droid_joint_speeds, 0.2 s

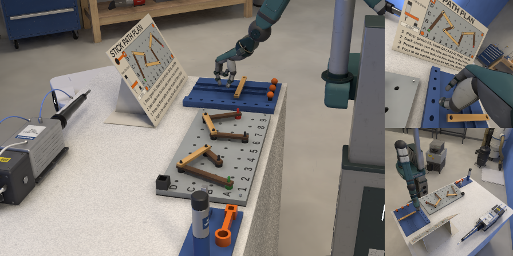R joints -76 39 113 -10 16, 169 555 993, -16 7 -98, 45 89 0, 11, tips 15 28 124, 16 65 125, 6 43 74. Torso joints 768. Base. Camera -1508 191 1774, 84 24 -49, 26 -97 -4

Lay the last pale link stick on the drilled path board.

[-0.01, 0.00, 0.00, 0.00, 0.00, 0.89, 0.000, 0.000, 0.000, 0.000, 0.000, 0.000, 0.000, 0.000, 0.000, 0.000, 0.263, 0.000, 0.00]
